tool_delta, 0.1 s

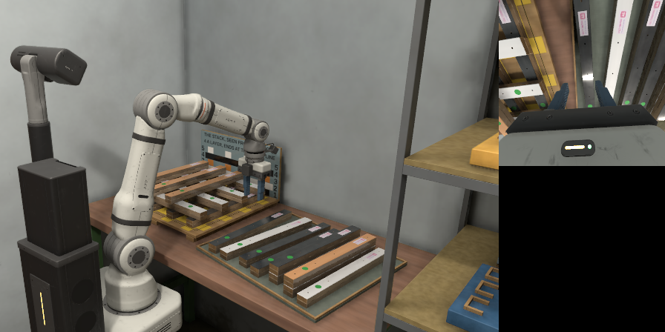R 27 549 1433, -1 100 0, 72 0 -69, 51. Base. Camera 694, 1 30 95, 100 -2 0

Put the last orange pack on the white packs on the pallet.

R496559503500500502500 B500500500
